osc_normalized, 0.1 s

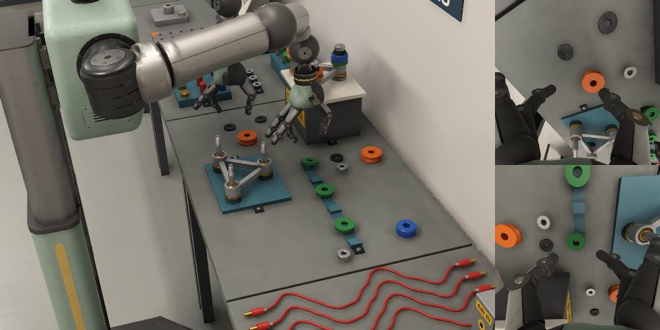R 550 55 102, 0 -12 -99, -100 -4 1, 60, tips 0 -40 145, 23 102 129, 0 37 147, -23 103 129. L 399 268 96, 0 0 -100, 87 -49 0, 68, tips 0 43 145, 23 -102 129, 0 -42 147, -23 -102 129. Base. Camera 45 -1434 1067, 18 81 -56, 96 -26 -6

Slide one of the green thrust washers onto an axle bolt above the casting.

[0.007, -0.002, -0.050, -0.010, -0.009, -0.109, 0.04, 0.000, 0.000, 0.000, 0.000, 0.000, 0.000, 0.000, 0.000, 0.000, 0.000, 0.000, 0.000, 0.000, 0.000, 0.000, 0.000, 0.000, 0.000, -0.09, 0.000, 0.000, 0.000, 0.000, 0.000, 0.000, 0.000, 0.000, 0.000, 0.000, 0.000, 0.000, 0.000, 0.000, 0.000]
